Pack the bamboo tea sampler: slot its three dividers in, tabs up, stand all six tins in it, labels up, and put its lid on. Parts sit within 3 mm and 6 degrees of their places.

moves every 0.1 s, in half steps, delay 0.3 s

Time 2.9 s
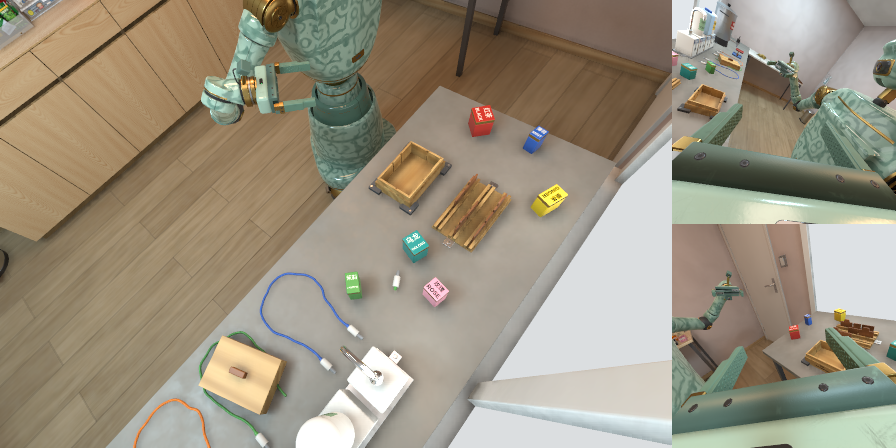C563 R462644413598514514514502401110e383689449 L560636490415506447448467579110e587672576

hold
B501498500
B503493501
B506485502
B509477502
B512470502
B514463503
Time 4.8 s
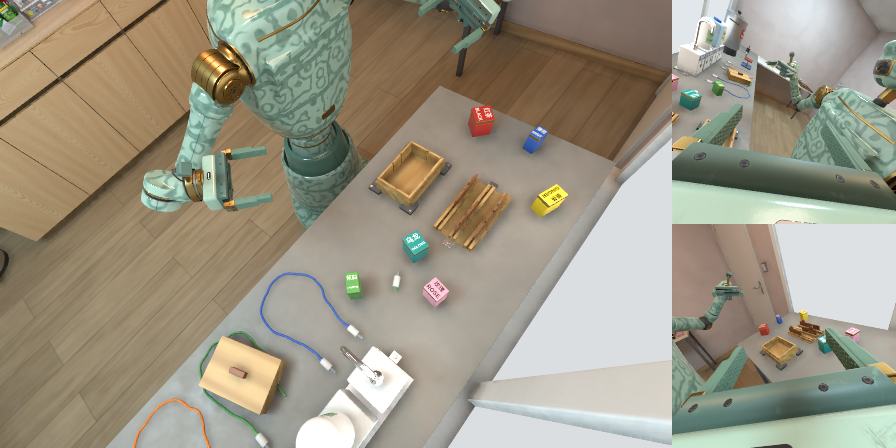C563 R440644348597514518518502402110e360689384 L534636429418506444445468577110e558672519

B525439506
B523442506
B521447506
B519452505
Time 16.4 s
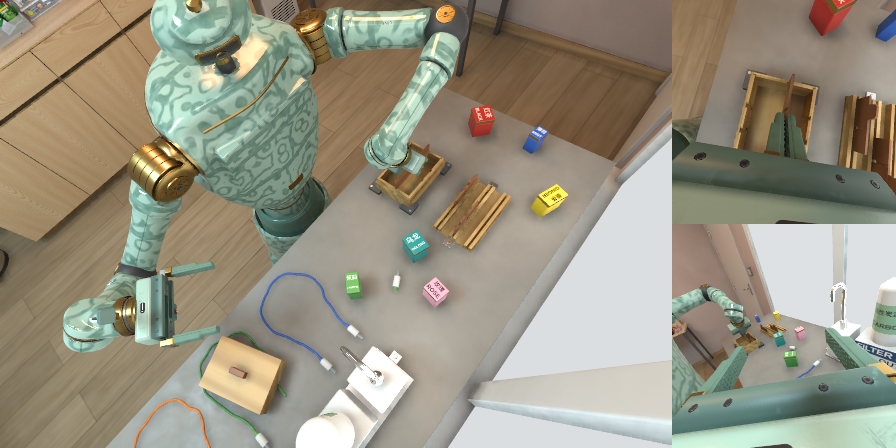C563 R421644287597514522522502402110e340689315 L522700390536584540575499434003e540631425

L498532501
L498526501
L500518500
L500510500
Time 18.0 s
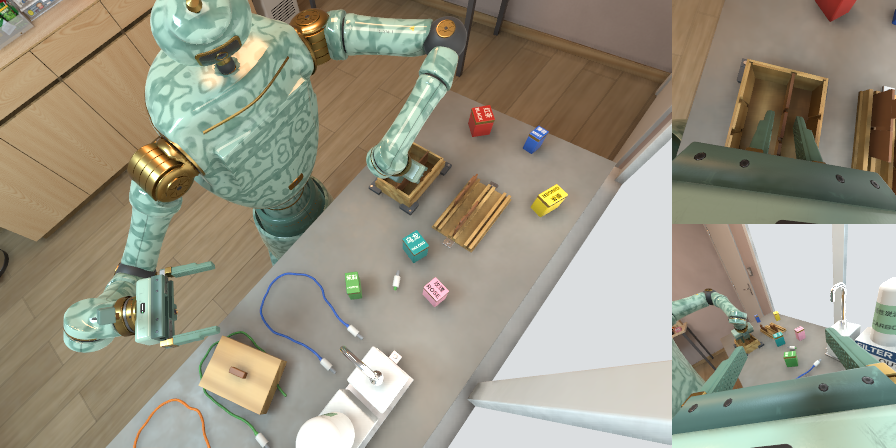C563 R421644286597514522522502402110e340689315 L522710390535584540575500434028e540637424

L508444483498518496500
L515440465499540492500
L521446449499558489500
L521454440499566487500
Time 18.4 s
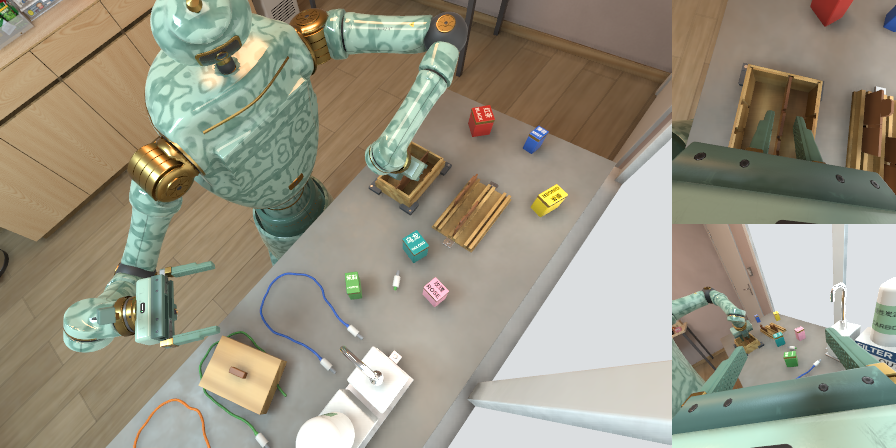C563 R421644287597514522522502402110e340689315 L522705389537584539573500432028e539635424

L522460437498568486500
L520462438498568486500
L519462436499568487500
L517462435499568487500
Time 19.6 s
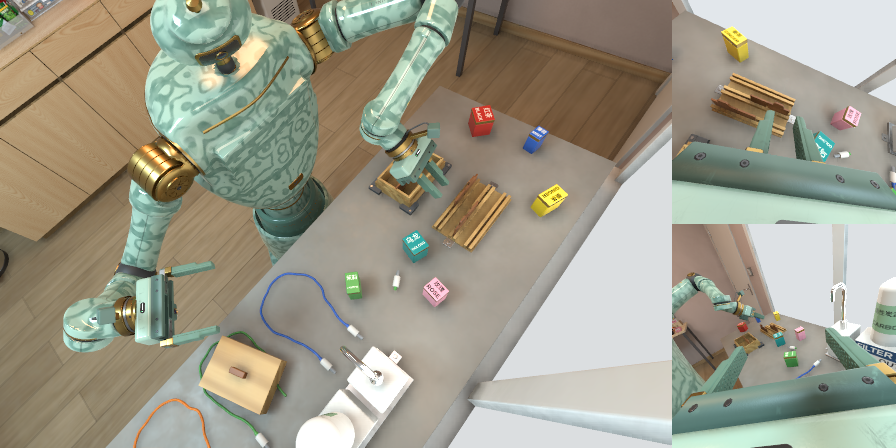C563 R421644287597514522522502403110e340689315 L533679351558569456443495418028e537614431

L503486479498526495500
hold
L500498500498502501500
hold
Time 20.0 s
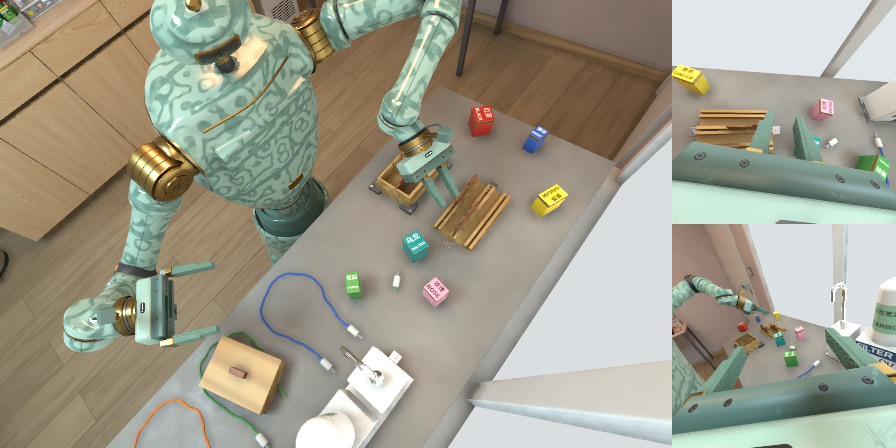C563 R421644287597514522522502403110e339689316 L535673342544565437418500443028e539615439

L500500500
hold
hold
hold
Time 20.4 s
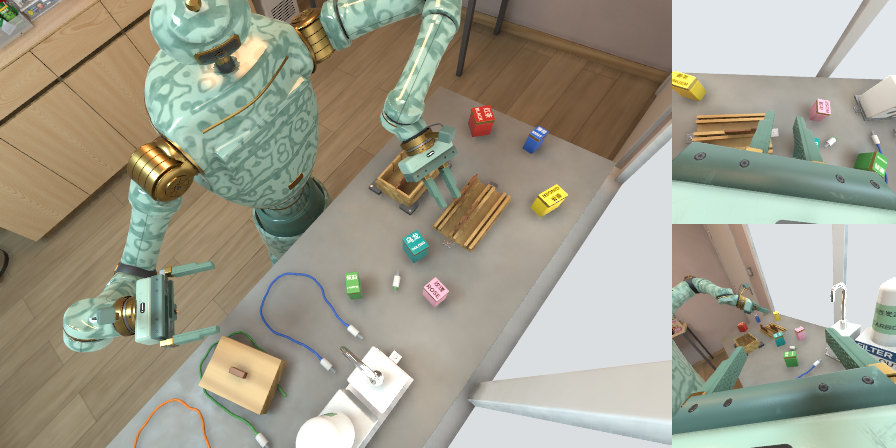C563 R421644287597514522522502402110e339689316 L535673341542564436417499445028e539616440

B499502500
B496510500
B491520500
B487530500
B483538500
B481544500
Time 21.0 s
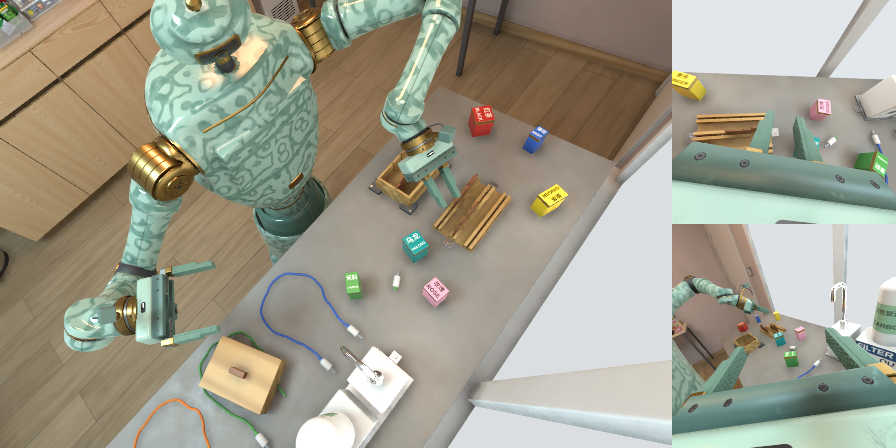C563 R422644287597513522522503403110e340689317 L535673342542564436417499445028e540616442

B480547500
B480547500
B481544500
B483538501
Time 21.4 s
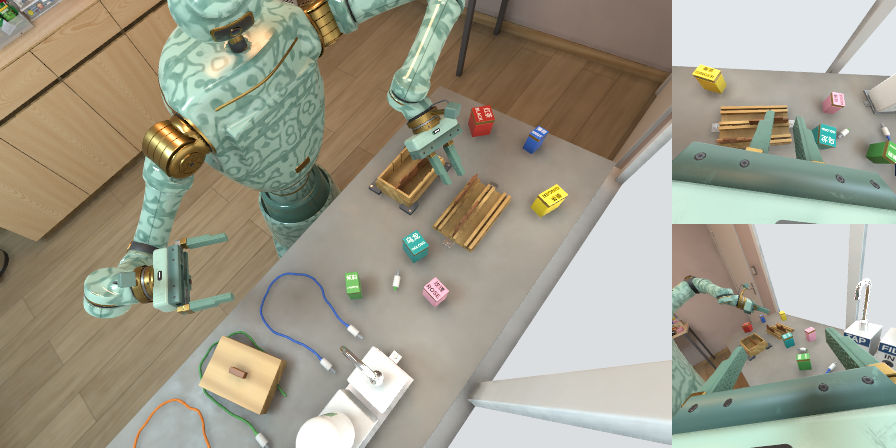C563 R427644303597513522522503403110e345689332 L540673358542564436417499444028e544616457

B487531501
B491521500
B496510500
hold
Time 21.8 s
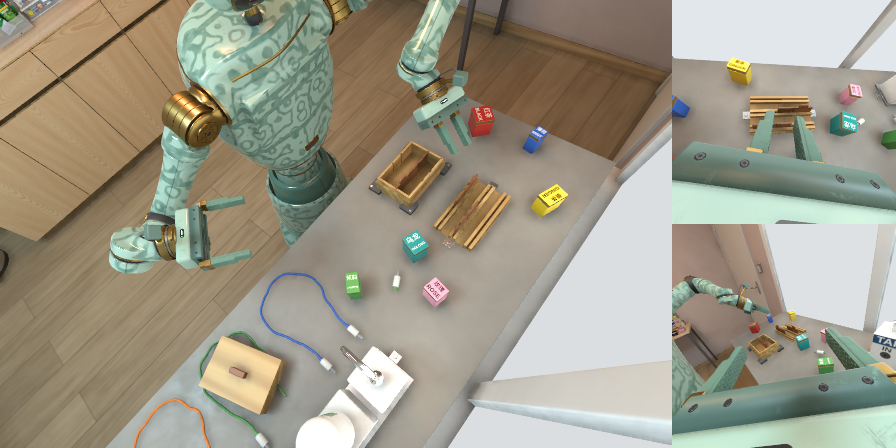C563 R433644323597514522522502403110e351689351 L546673378542564436417499444028e551616476

hold
hold
hold
hold
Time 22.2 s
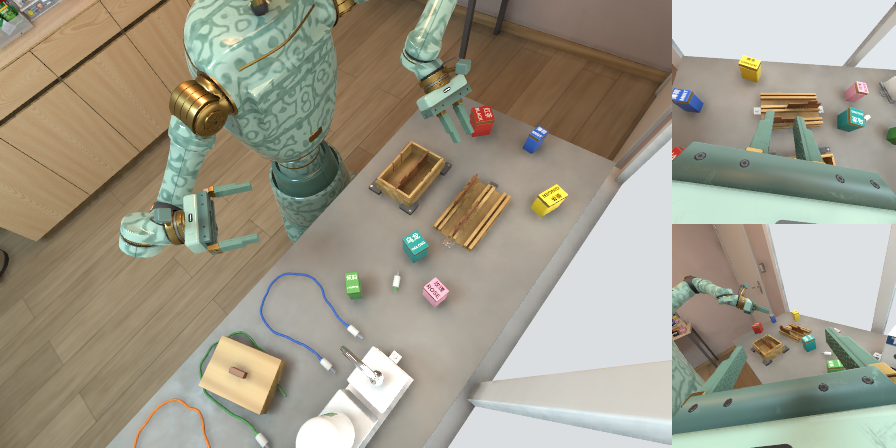C563 R435644329597514522522502403110e353689357 L548673383542564436417499444028e553616482

hold
hold
R500508500e492502501 L500510500e511544506
R502524499e486512502 L500528500e524602509
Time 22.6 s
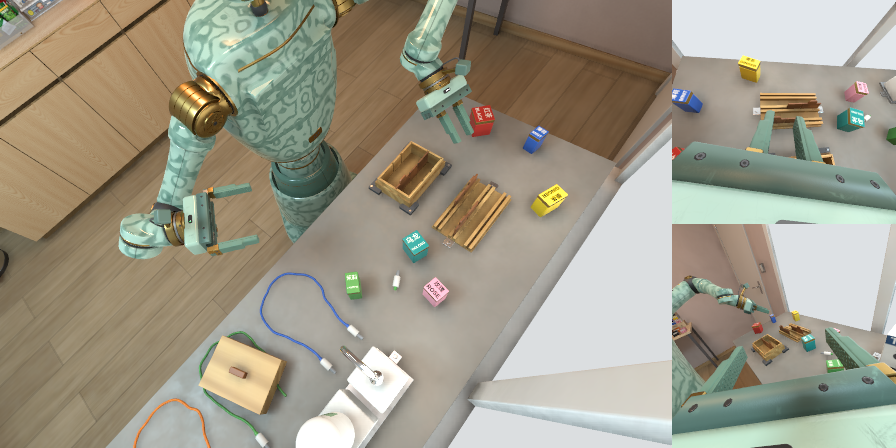C563 R435644328597514522522502403110e353689357 L548673383542564436417499444028e553616482

R504542498501500502500e486526504 L503548501501500502500e527640507
R504550498e490534507 L504554500e523640503
R500548500e493538508 L503548501e517626499
R497540503e495538504 L499538503e513590494
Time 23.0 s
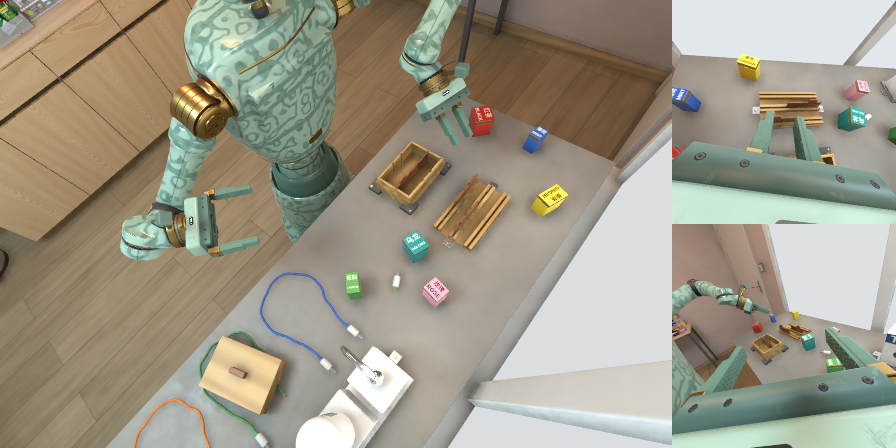C563 R435647328597514522522502403110e352690358 L548676383542564436417499444028e555625483

R497526503499500498500e497534499 L499524503e512546492
R497508503e499516498 L498504501499500498500
R496498502
hold
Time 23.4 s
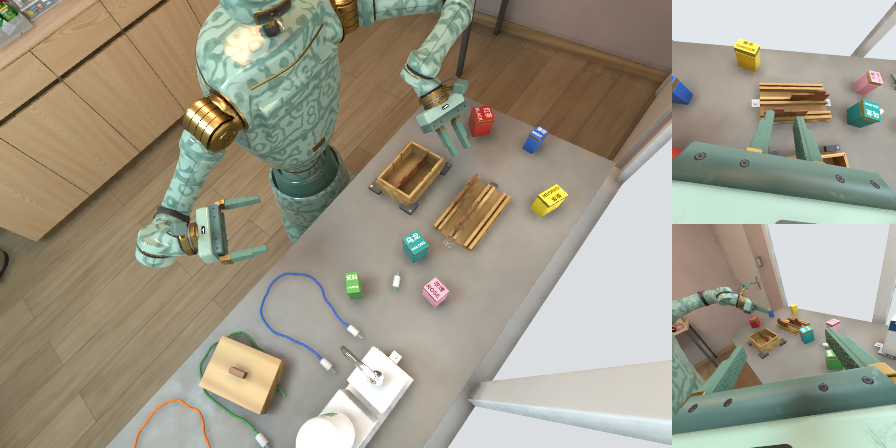C563 R436657328596514522522503403110e350698359 L549686383541565436417499445028e559651483

hold
hold
R522508505497496503460 L508502499500514500500
R547516512495492509460 L519500498500530500500
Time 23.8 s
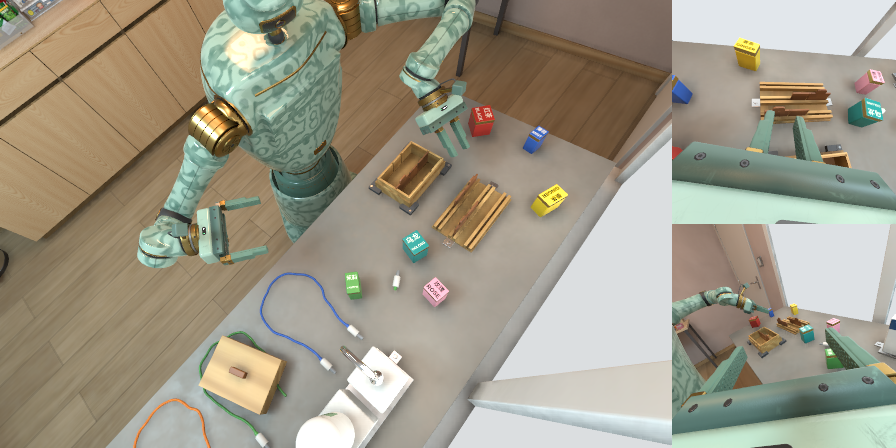C563 R435658328597514522522502403110e350700358 L548686383542564436417499445028e560652483

R574524517493490514460 L534500498500548500500
R589530517490488516460 L540500497500560500500
R593532517488486517472 L540496497500564500500
R591532516490486518500 L541496499498564501500
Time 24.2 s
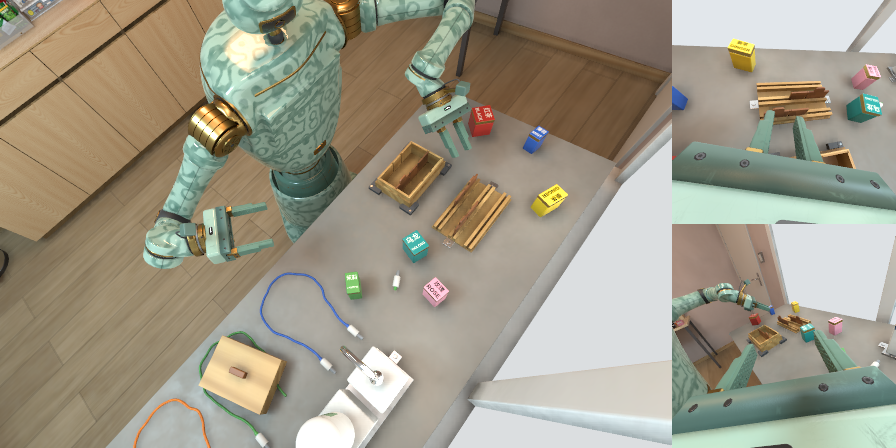C563 R440659329595517525525501403070e350698356 L550687383536564432412499453028e559653487

R586530516490488518500 L539494500498560501500
R582528515490488516500 L536496501497554499500
R577528515491488513500 L527496501497548499500
R569526511492490512500e557460446 L518498501498536501500
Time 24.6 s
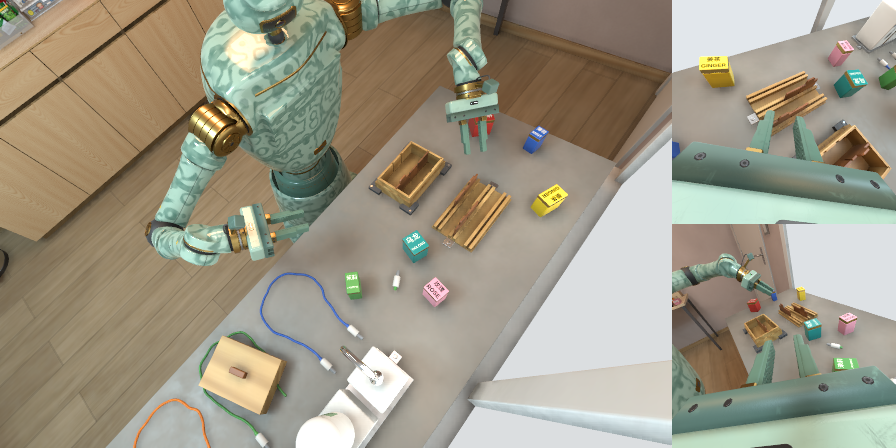C563 R459666333590530532535498406027e354688341 L558687382503565424400499495028e558654496

R565524508492492512500e578510458 L511498499500526500500
R570522510491490513500e597534462 L507498501499518498500
R584528515490488516500
R596530518489486518500
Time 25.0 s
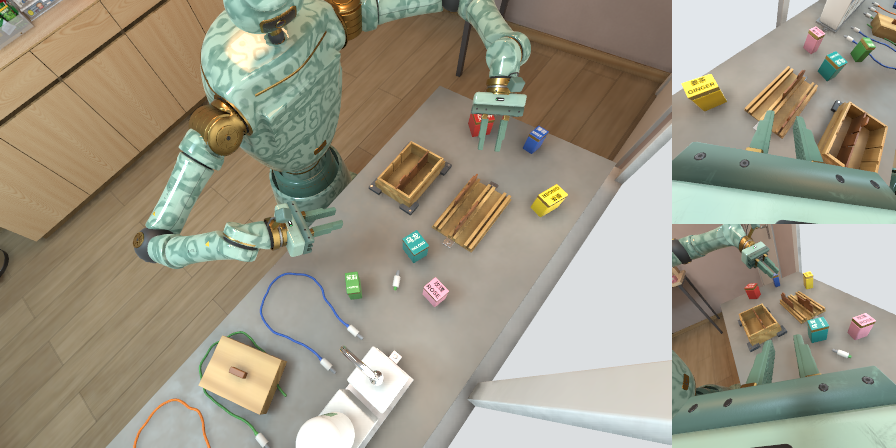C563 R475671336583542538543496410027e363674327 L565686382478564426404499528028e559655493

R599532521487486519500 L500498500500500500500
R599532519486486517500
R600532516486486517500
R600532516489486518500
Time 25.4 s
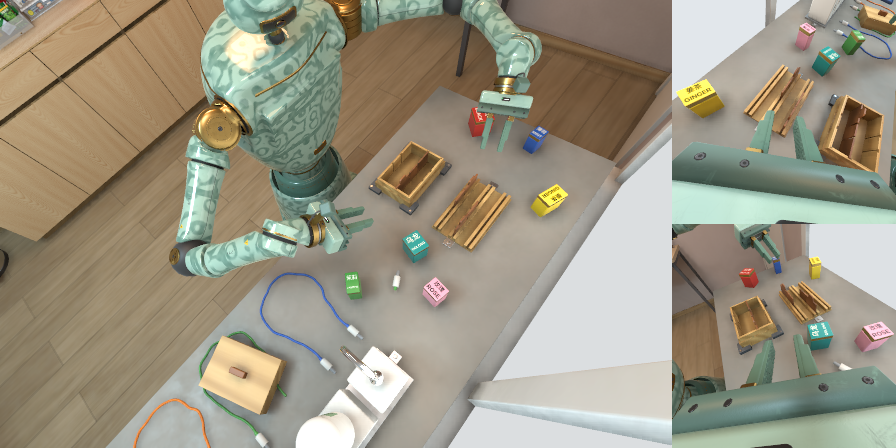C563 R492677338574553541551495414027e386680320 L566686382472563428407500536028e559656491

R600530516489486518500
R597530515487486519500
R597532515486484517500
R597532515488486517500
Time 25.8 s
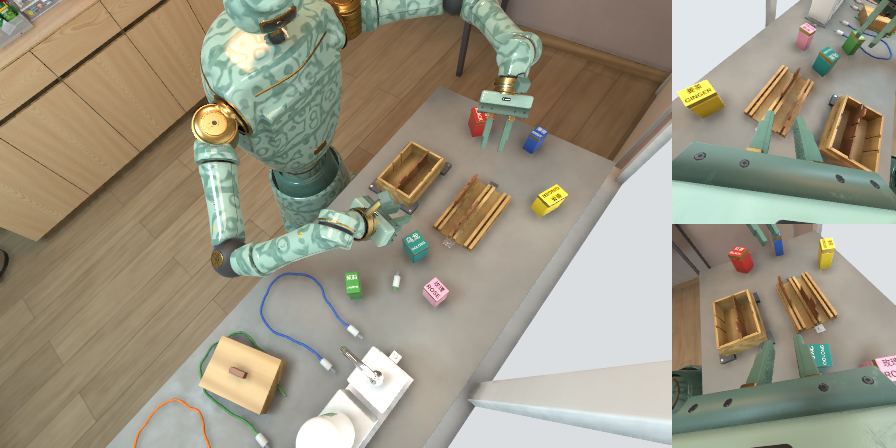C563 R513684342562566543561495421027e413678318 L566685382472563428407500536028e559655491

R597530515488486517500
R587526513488488517500
R568518509490490511500
R545512506494494507500
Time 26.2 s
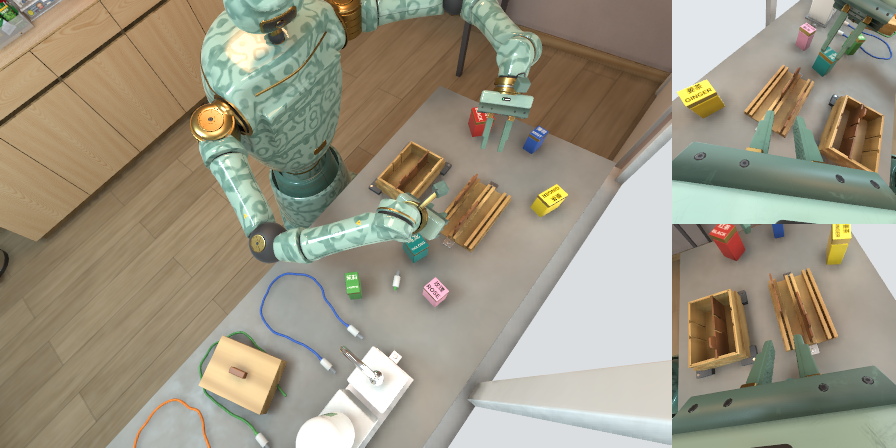C563 R534691345547577543570498428027e438670325 L566686382472564428407500536028e559655491

hold
hold
R500498500
hold
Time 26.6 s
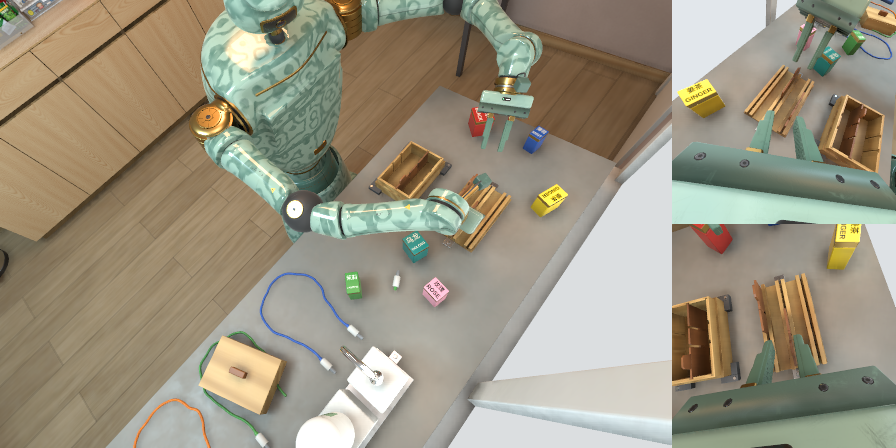C563 R548695347536583542575501434027e458660337 L566686382472563428407500536028e559655491

hold
hold
hold
hold
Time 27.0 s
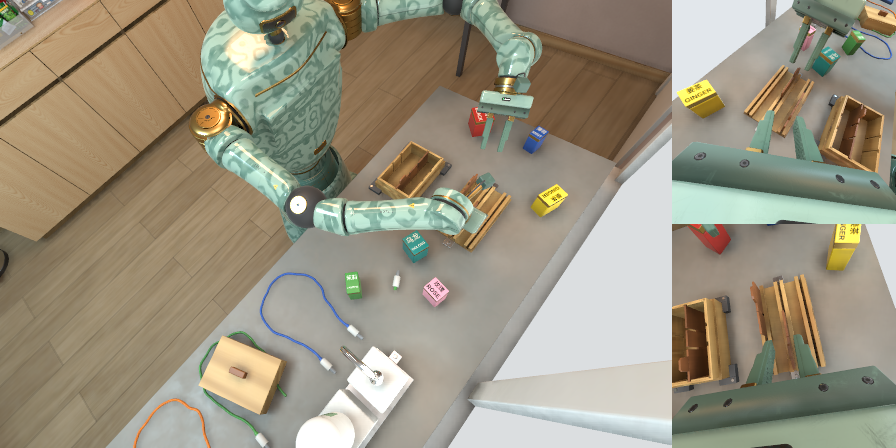C563 R549695347536584542575501434027e458660338 L566686382472563428407500536028e559656491

hold
R499498503 L498498501
hold
R498498501 L499498503
L499498503
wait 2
R500508500497500499500
R504520498497502499500
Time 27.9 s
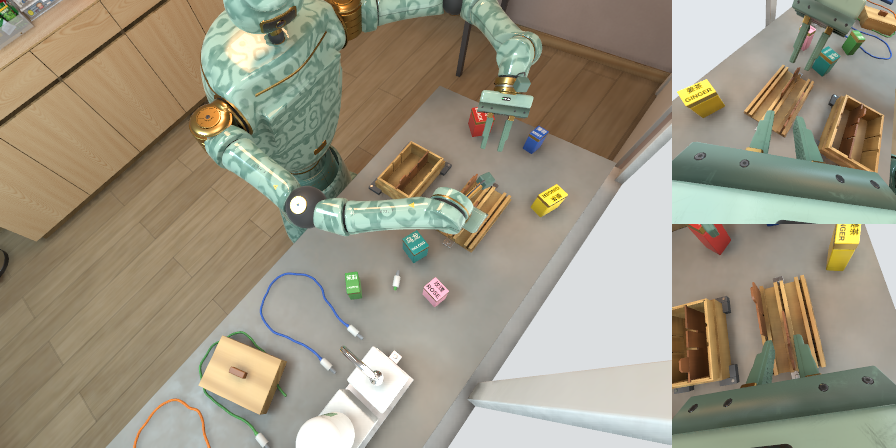C563 R549695347536584542575501434027e458660338 L566685382472563428407500536028e559655491

R504526498
R502524499
R500522500
R498520501
R498520501
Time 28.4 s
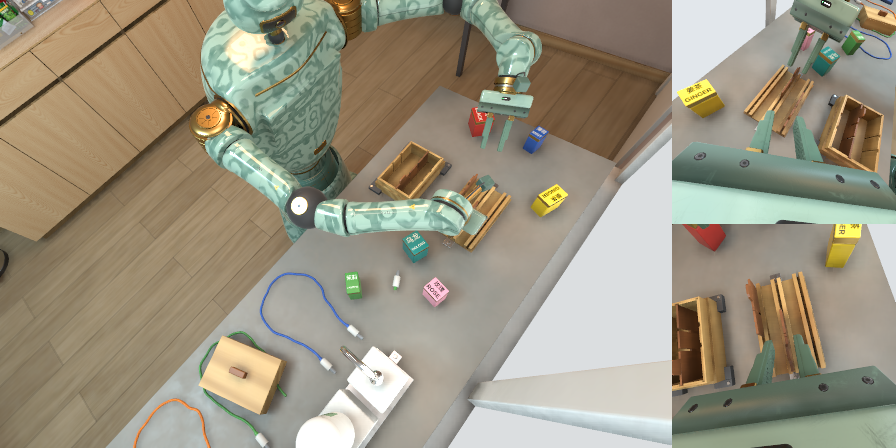C563 R550699347537584540574500433027e459662339 L566685382472563428407500536028e559655491

R499522498
R500522500
R498518501
R498512501
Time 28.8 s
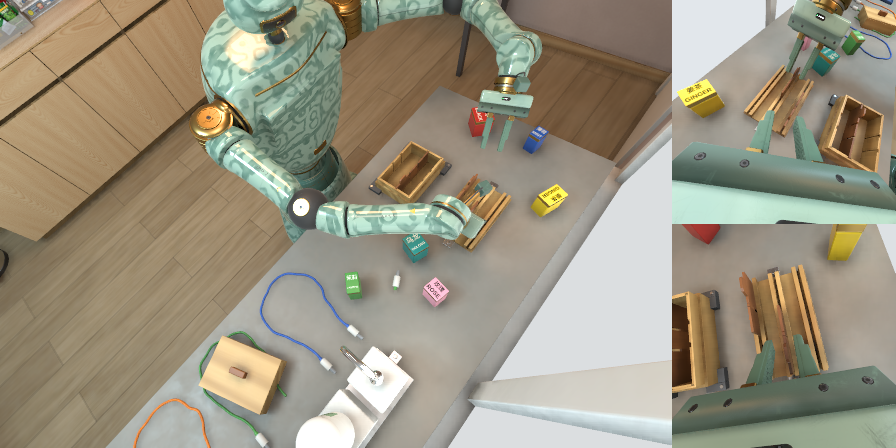C563 R550703347537584540574500433027e458664339 L566685382472563428407500536028e559655491

hold
hold
hold
hold
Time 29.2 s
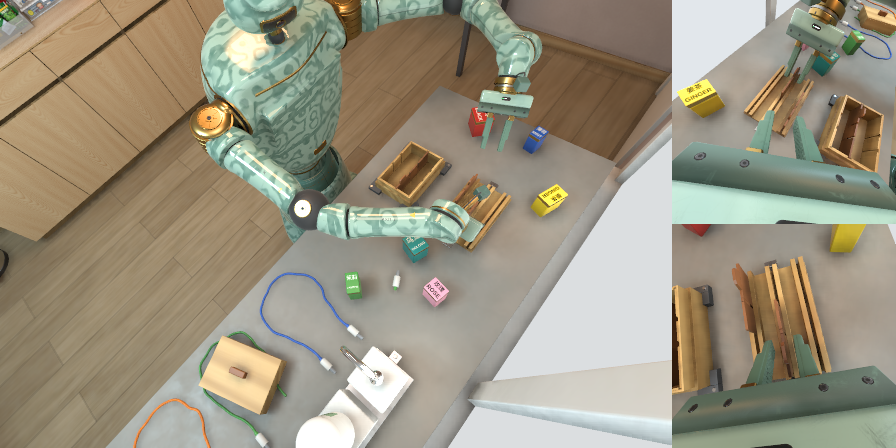C563 R550708347537584540574500433027e458666340 L566685382472563428407500536028e559655491

hold
hold
R498498501498500501472
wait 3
R498490501
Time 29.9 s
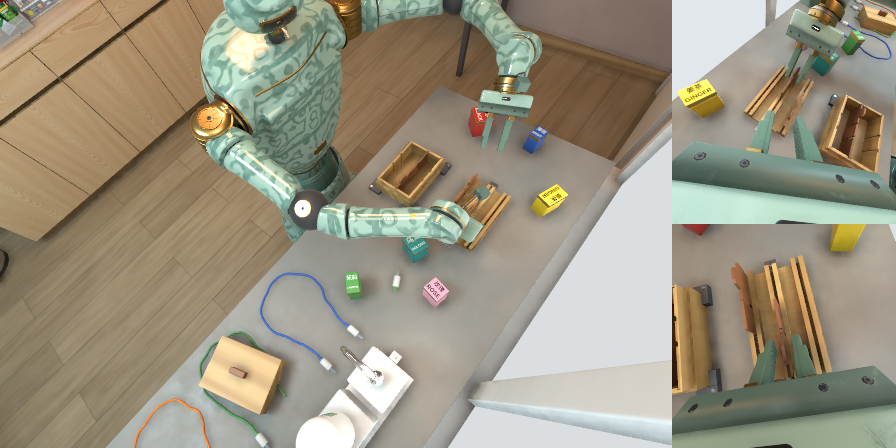C563 R550708347536584540574499433007e458666340 L566685382472563428407500536028e559655491

R498468501
R500440504500504500500
R500416515500510500500
R499418531500524500500e484484479
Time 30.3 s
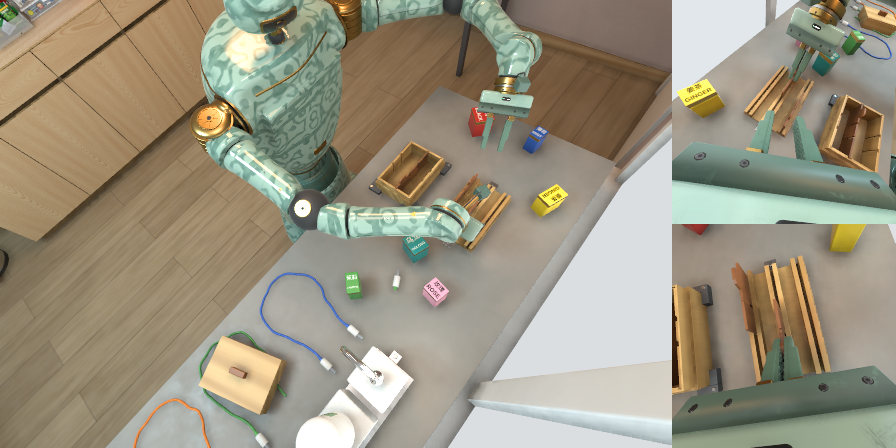C563 R550707347536584540574499433003e459666340 L566686382472563428407500536028e559655491

R496448554500544500500e474514477
R492480570502560499500e472534482
R488492576502564499500e481532491
R481496574502566499500
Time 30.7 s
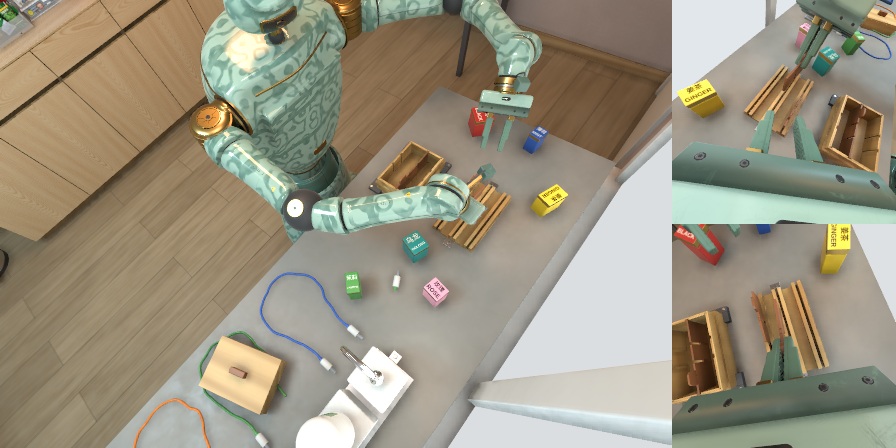C563 R550691351541584534565499424003e457661337 L566686382472563428407500536028e559656491

R473500572500568500500
R465498569500568500500e511474504
R454498567501566502500e520442504
R447500566501566502500e528422514
